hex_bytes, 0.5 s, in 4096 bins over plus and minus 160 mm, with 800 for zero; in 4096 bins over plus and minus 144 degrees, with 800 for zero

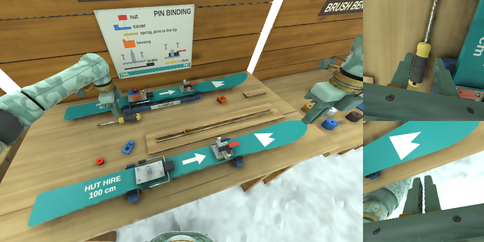R 389 311 279, 0 100 -1, 99 0 16, 6. L -289 436 439, 1 100 -1, -25 2 97, 34. Base. Head 0 49. Camera 507, 0 75 66, 100 0 0

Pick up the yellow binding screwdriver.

800800800800800800EDC7CF7FA87E7FF80E802B18800800800800800
